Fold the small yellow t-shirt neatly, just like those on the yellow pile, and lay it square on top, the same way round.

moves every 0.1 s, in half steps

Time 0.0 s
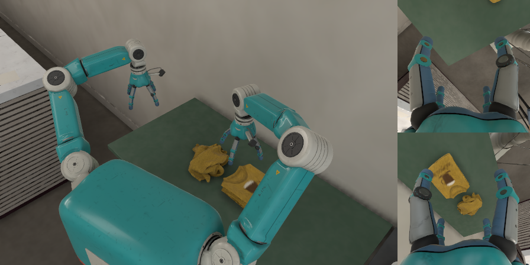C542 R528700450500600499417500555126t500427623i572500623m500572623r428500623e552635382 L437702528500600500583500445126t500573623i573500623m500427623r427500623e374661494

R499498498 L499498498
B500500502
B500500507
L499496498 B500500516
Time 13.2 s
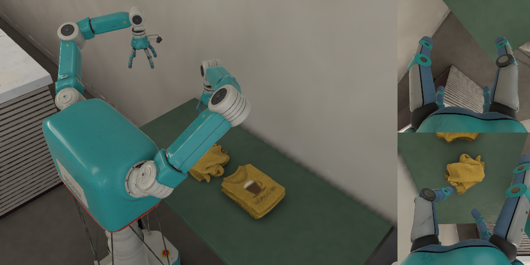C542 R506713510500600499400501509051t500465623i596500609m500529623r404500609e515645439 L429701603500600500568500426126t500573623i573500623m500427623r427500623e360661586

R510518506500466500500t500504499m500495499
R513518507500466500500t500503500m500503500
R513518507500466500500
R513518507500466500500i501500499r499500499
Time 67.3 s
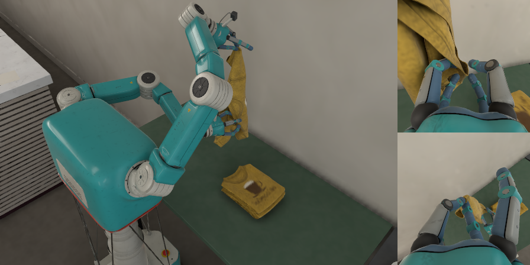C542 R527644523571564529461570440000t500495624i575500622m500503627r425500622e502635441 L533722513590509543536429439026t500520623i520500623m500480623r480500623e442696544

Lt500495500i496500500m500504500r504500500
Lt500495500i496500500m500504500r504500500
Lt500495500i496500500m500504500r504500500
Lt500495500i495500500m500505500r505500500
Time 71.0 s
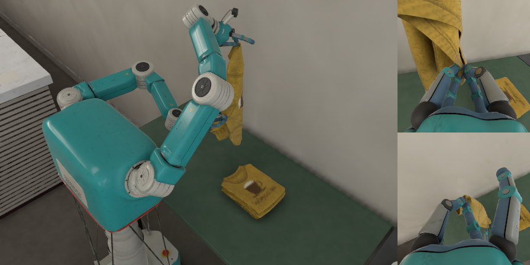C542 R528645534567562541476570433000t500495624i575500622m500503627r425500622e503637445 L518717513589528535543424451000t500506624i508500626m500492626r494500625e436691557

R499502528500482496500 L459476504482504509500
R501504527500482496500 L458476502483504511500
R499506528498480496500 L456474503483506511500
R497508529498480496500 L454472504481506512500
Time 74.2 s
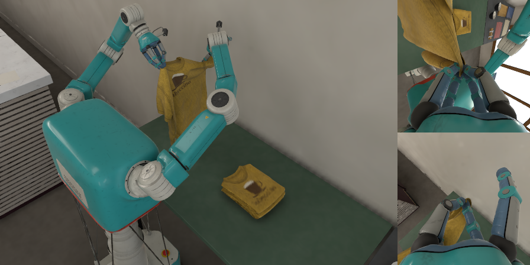C542 R514676576503560580564561452000t500495624i575500622m500503627r425500621e513666464 L459664529549571450585448508000t500505624i509500626m500492626r495500625e398680588

R495508503 L493484504494502505500
R495504503499496498500 L494486501
R496502502 L494490501498500501500
R497500499502498499500 L496494500498500501500
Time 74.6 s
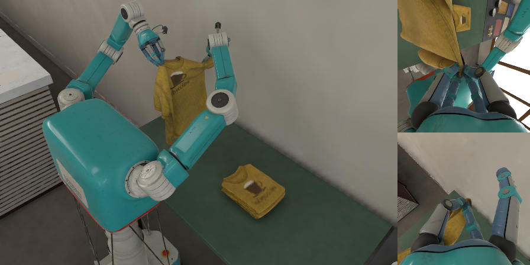C542 R513678577501560580566560454000t500495624i575500622m500503627r425500621e513667465 L458662530546571447586450509000t500505624i509500626m500492626r495500625e398679588

L497496499
hold
hold
hold
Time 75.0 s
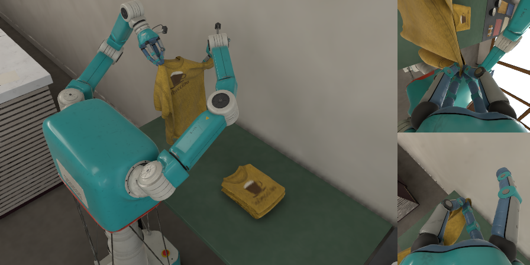C542 R513678577500560580566560455000t500495624i575500622m500503627r425500621e513667465 L458662530546571447586450509000t500505624i509500626m500492626r495500625e398679588

hold
hold
hold
hold
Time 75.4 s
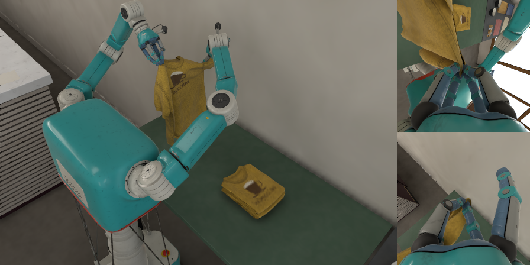C542 R513678577500560580566560455000t500495624i575500622m500503627r425500621e513667465 L458662530546571447586450509000t500505624i509500626m500492626r495500625e398679588

hold
hold
hold
hold
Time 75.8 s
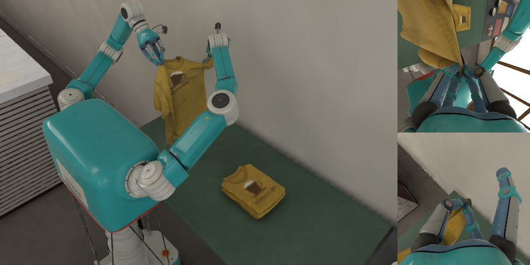C542 R513678577500560580566560455000t500495624i575500622m500503627r425500621e513667465 L458662530546571447586450509000t500505624i509500626m500492626r495500625e398679588

hold
hold
hold
hold
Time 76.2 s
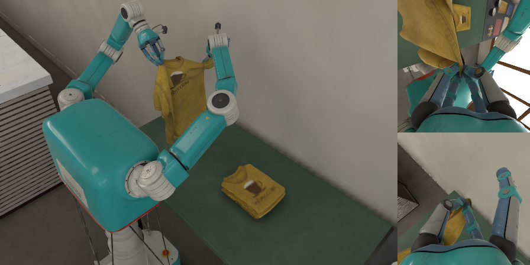C542 R513678577500560580566560455000t500495624i575500622m500503627r425500621e513667465 L458662530546571447586450509000t500505624i509500626m500492626r495500625e398679588

hold
hold
hold
hold
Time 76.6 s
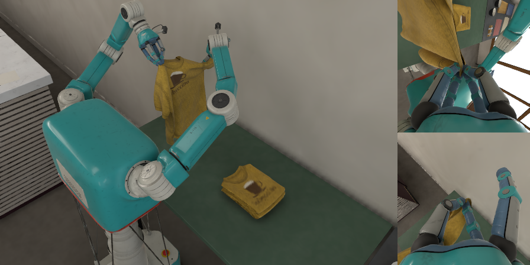C542 R513678577500560580566560455000t500495624i575500622m500503627r425500621e513667465 L458662530546571447586450509000t500505624i509500626m500492626r495500625e398679588

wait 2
R496498500 L496498500
R495498503 L494498501
R489500506503500501500 L488498504501500497500
R486502507505500502500 L483500507
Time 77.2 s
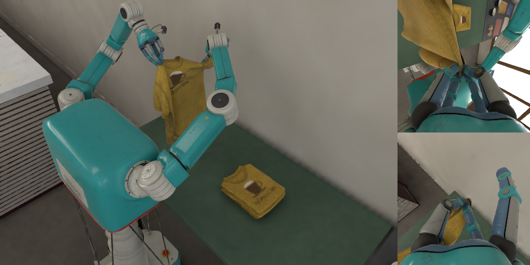C542 R512678578500559581565561455000t500495624i575500622m500503627r425500621e513668465 L457662531547571447586450509000t500505624i509500626m500492626r495500625e397680588

R481504510505498502500 L481502510502498499500
R477506512505498502500 L477502512504498498500
R473508517508498503500 L473502517503498496500
R469510519510498502500 L469502519503498496500e466510513
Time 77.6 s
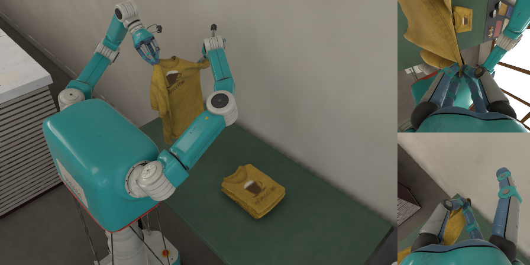C542 R507680581498556583565564459000t500495624i575500622m500503627r425500621e513669466 L453663534548571449585448509000t500505624i509500626m500492626r495500625e392682590

R468510521510498502500 L466502520503498496500e460510514
R464510521510498502500 L462504522504498495500e457510513
R460512523511498503500 L460506523504498495500
R459514526511498503500 L458504524504498495500
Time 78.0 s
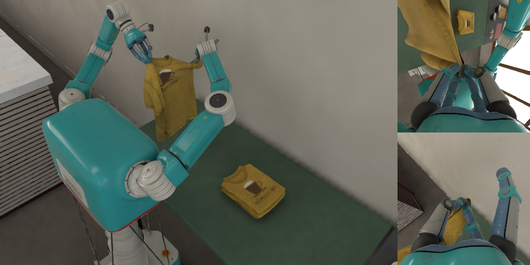C542 R501682585497550586564567463000t500495624i575500622m500503627r424500621e511671469 L446664539551571451583445509000t500505624i509500626m500492626r495500624e383684593

R460514528513498502500 L458504527504498495500
R458514527514498504500 L458506527504496495500
R458514527514498504500 L456506528504496495500
R459516526513498502500 L456506528503498494500
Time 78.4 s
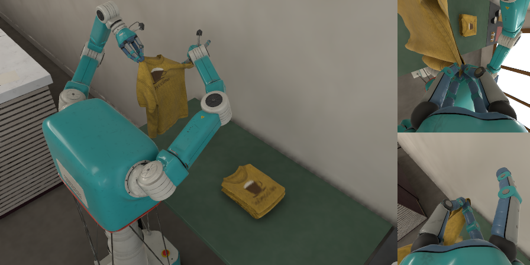C542 R490687592493541591562573471000t500495624i575500622m500503627r424500621e508674473 L436666546555570455581442509000t500505624i509500626m500492626r495500624e373688595

R459514526513498502500 L457506525503498494500e449514502
R459514526513498502500e479510520 L459504526506498495500
R463512524513498502500e478512523 L460504523504498495500
R465510523511498503500e479516520 L460504523504498495500
